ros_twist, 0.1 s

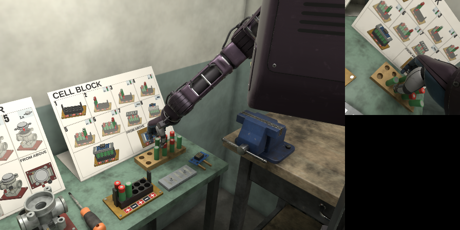R 441 -322 889, -1 0 -100, 94 -35 -1, 20, tips 12 17 105, 13 62 105, 6 37 62, -8 34 55, -18 33 50. Camera 79 393 1415, 35 -81 -47, -92 -40 2

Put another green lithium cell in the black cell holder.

twist: {linear: {x: 0.000, y: 0.000, z: 0.000}, angular: {x: 0.00, y: 0.00, z: 0.00}}
gripper: {position: 0.015}
thumb: {thumb_x: 0.000, thumb_y: 0.062, thumb_z: -0.002}
index: {index_x: -0.001, index_y: -0.045, index_z: -0.005}
middle: {middle_x: 0.000, middle_y: 0.000, middle_z: 0.000}
ring: {ring_x: 0.000, ring_y: 0.000, ring_z: 0.000}
little: {little_x: 0.000, little_y: 0.000, little_z: 0.000}
